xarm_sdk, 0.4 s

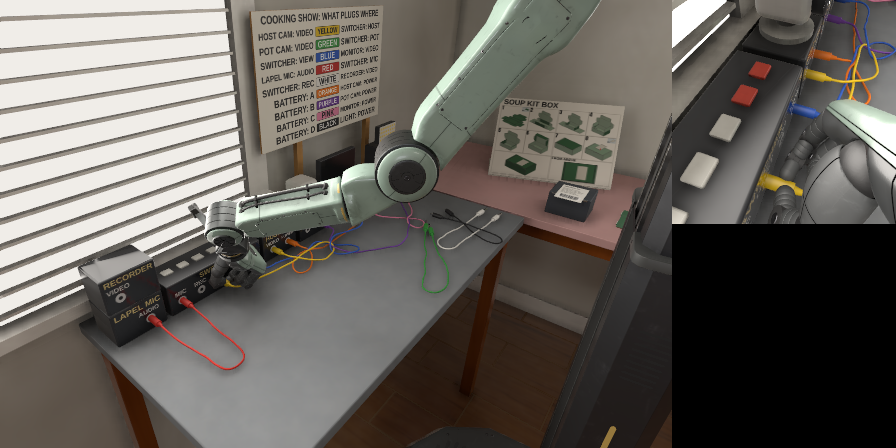R 668 173 25, 47 22 -86, -13 -94 -31, 0, tips 21 43 129, 24 68 133, 8 54 76, -14 52 67. Base. Camera 24 727 635, 46 -75 -48, -85 -53 1
arm.set_servo_cartesian([668.2, 172.7, 24.6, -160.1, -24.5, -16.3])
arm.set_gripper_position(0)
arm.move_thumb(20.6, 42.7, 129.1)
arm.move_index(24.2, 67.8, 132.5)
arm.move_middle(8.2, 53.8, 76.0)
arm.move_ring(-13.8, 52.1, 67.1)
base.move(0.0, 0.0, 0.0)

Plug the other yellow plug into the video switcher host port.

arm.set_servo_cartesian([668.7, 172.8, 24.7, -160.0, -24.6, -16.2])
arm.set_gripper_position(76)
arm.move_thumb(22.6, 34.6, 129.8)
arm.move_index(23.8, 78.6, 130.1)
arm.move_middle(8.2, 51.9, 88.6)
arm.move_ring(-13.8, 47.6, 78.5)
base.move(0.1, 0.0, 0.0)
